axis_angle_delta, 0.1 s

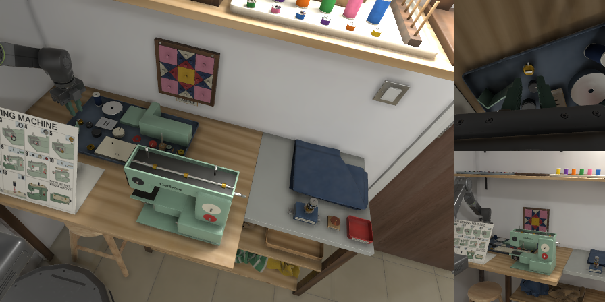R 678 53 77, 0 0 -100, 96 -27 0, 23. Base. Camera -12 -622 892, 64 5 -77, 22 -97 12

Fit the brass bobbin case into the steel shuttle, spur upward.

position: -0.1 0.1 -1.1; rotation: -0.13 -0.22 -0.97 1.7
base: 0.0 0.0 0.0
